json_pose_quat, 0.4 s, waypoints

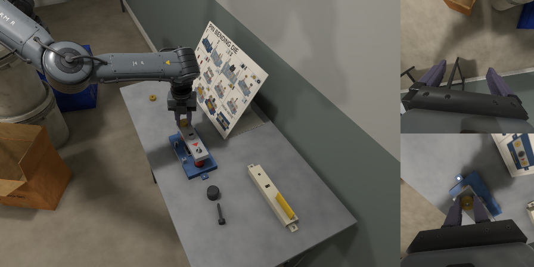R 492 -433 118, 0 0 -100, 84 -54 0, 29. L 151 220 153, 0 0 -100, 48 88 0, 94. Base. Camera 215 -1030 818, 32 56 -76, 86 -51 -1
{"right": {"position": [0.492, -0.433, 0.118], "rotation": [0.001, 0.877, 0.480, -0.001], "gripper": 0.029}, "left": {"position": [0.151, 0.220, 0.153], "rotation": [0.001, -0.246, -0.969, 0.000], "gripper": 0.094}, "base": [0.000, 0.000, 0.000]}

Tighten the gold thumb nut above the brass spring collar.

{"right": {"rotation": [0.001, 0.997, 0.071, -0.001], "gripper": 0.015}, "left": {"position": [0.150, 0.220, 0.153]}}
